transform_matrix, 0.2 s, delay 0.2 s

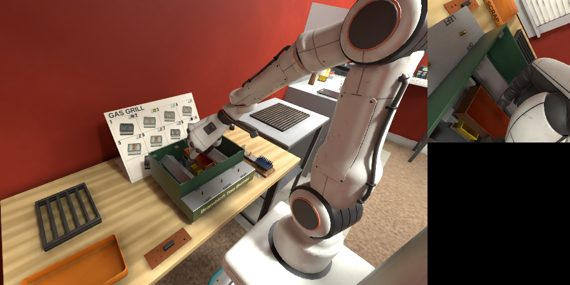R 514 0 902, 42 -8 -91, 4 100 -7, 28, tips 22 33 177, 22 100 178, 9 64 89, -14 61 80, -31 59 72. Base. Camera 37 399 1401, 58 -58 -57, -67 -74 7
matrix: -0.908 0.038 0.416 0.514 0.004 0.997 -0.082 0.000 -0.418 -0.073 -0.905 0.902; gripper: 0.028; thumb: 0.022 0.033 0.177; index: 0.022 0.100 0.178; middle: 0.009 0.064 0.089; ring: -0.014 0.061 0.080; little: -0.031 0.059 0.072
base: 0.000 0.000 0.000

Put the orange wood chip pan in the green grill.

matrix: -0.907 0.047 0.418 0.514 0.008 0.996 -0.094 0.001 -0.421 -0.081 -0.904 0.897; gripper: 0.012; thumb: 0.023 0.050 0.173; index: 0.024 0.083 0.175; ring: -0.014 0.062 0.079; little: -0.030 0.059 0.072
